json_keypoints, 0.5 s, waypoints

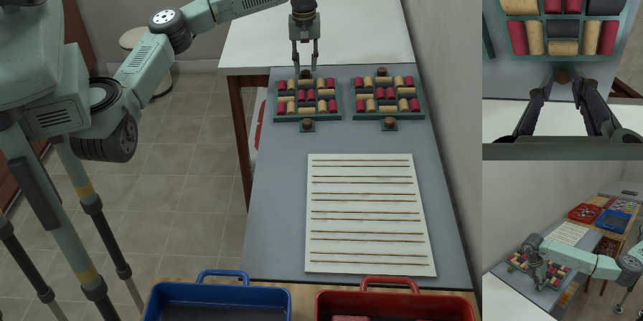R 782 291 48, 1 0 -100, -94 33 0, 33. Base. Camera 372 -874 795, 12 74 -66, 96 -25 -11
{"arm": {"points": [781.3, 291.3, 167.7, 807.1, 282.4, 47.8, 756.8, 300.2, 47.6]}, "base": [0.0, 0.0, 0.000]}

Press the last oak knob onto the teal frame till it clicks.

{"arm": {"points": [781.5, 291.2, 170.6, 791.4, 287.9, 50.7, 772.6, 294.6, 50.6]}, "base": [-0.1, -0.1, 0.000]}
